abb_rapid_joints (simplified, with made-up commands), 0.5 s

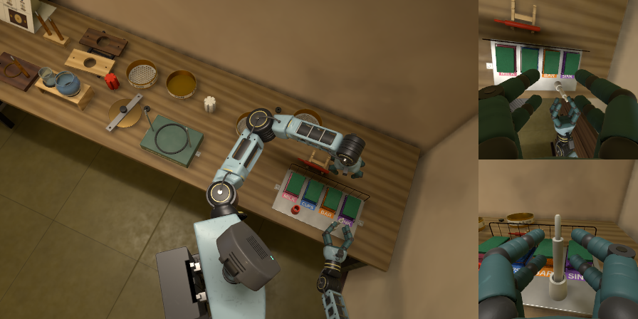R joints 72 28 -117 94 -83 -36 -114, 501 88 902, 50 87 0, 87 -50 0, 30, tips 18 -23 131, 19 23 131, -19 23 131, -19 -23 131. L joints 98 53 -73 99 -93 102 14, 521 253 1107, 26 1 -97, 83 -52 21, 40, tips 19 27 131, 19 -29 131, -19 -29 132, -19 29 131. Torso joints 679. Base. Camera 6 -80 2283, 12 36 -93, 97 -24 4
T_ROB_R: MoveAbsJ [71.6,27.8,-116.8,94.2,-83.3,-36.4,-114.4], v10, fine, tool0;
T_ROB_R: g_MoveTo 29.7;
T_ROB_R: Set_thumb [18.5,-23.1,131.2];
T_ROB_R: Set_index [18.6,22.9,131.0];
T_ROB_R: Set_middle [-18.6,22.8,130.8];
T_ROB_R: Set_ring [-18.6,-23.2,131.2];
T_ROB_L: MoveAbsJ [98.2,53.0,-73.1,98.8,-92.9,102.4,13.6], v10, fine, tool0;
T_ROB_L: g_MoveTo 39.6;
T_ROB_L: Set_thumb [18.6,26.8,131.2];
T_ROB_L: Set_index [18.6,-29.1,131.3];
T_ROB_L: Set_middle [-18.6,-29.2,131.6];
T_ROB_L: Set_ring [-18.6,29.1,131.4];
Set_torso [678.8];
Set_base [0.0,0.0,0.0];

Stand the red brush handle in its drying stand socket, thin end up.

T_ROB_R: MoveAbsJ [81.7,41.1,-115.3,113.5,-72.8,-30.8,-123.1], v200, fine, tool0;
T_ROB_R: g_MoveTo 30.3;
T_ROB_R: Set_thumb [18.5,-23.2,131.2];
T_ROB_R: Set_index [18.6,23.5,130.9];
T_ROB_R: Set_middle [-18.6,22.9,130.8];
T_ROB_R: Set_ring [-18.6,-24.2,131.2];
T_ROB_L: MoveAbsJ [93.3,56.2,-75.3,94.6,-92.2,102.4,28.0], v150, fine, tool0;
T_ROB_L: g_MoveTo 22.8;
T_ROB_L: Set_thumb [18.6,20.3,131.1];
T_ROB_L: Set_index [18.6,-19.8,131.3];
T_ROB_L: Set_middle [-18.6,-20.6,131.6];
T_ROB_L: Set_ring [-18.6,19.9,131.4];
Set_torso [677.8];
Set_base [0.0,-0.1,0.0];
